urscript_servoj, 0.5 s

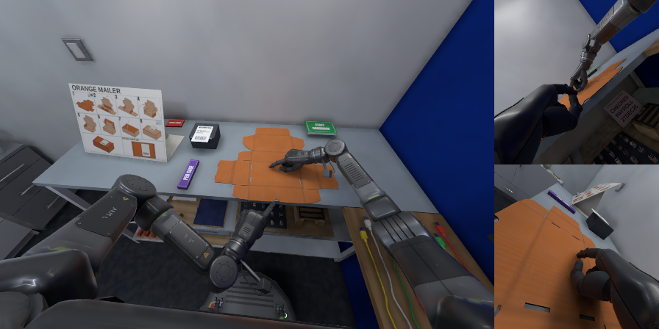R joints 47 25 -38 61 93 -68 -71, 560 -121 836, 7 30 -95, 21 93 30, 0, tips 33 77 96, 29 116 119, 5 40 64, -10 37 59, -22 38 54. L joints 60 22 -125 126 -39 -92 105, 321 -25 854, 58 -28 -76, -69 32 -65, 0, tips 33 -78 95, 28 -110 121, 6 -40 64, -10 -38 59, -22 -38 55. Torso joints 316. Base. Head 5 47. Camera 82 7 1405, 66 6 -75, 9 -100 0
servoj([0.8218, 0.4363, -0.6566, 1.0632, 1.6163, -1.1816, -1.2352]) # right
rq_move(255) # right
set_thumb([0.033, 0.077, 0.096]) # right
set_index([0.029, 0.116, 0.119]) # right
set_middle([0.005, 0.040, 0.064]) # right
set_ring([-0.010, 0.037, 0.059]) # right
set_little([-0.022, 0.038, 0.054]) # right
servoj([1.0516, 0.3861, -2.1805, 2.1921, -0.6780, -1.6005, 1.8409]) # left
rq_move(255) # left
set_thumb([0.033, -0.078, 0.095]) # left
set_index([0.028, -0.110, 0.121]) # left
set_middle([0.006, -0.040, 0.064]) # left
set_ring([-0.010, -0.038, 0.059]) # left
set_little([-0.022, -0.038, 0.055]) # left
set_torso([0.316])
set_base([0.000, 0.000, 0.0000])
set_head([0.0853, 0.8210])

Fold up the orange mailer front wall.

servoj([0.7944, 0.4563, -0.6793, 1.1120, 1.5816, -1.1776, -1.2080]) # right
set_thumb([0.033, 0.076, 0.096]) # right
set_index([0.030, 0.088, 0.126]) # right
set_ring([-0.010, 0.038, 0.059]) # right
servoj([0.9553, 0.4101, -2.1681, 2.0512, -0.7632, -1.5097, 1.8974]) # left
set_thumb([0.033, -0.078, 0.094]) # left
set_index([0.029, -0.110, 0.121]) # left
set_ring([-0.009, -0.037, 0.059]) # left
set_base([0.000, 0.000, 0.0007])
set_head([0.0832, 0.8208])
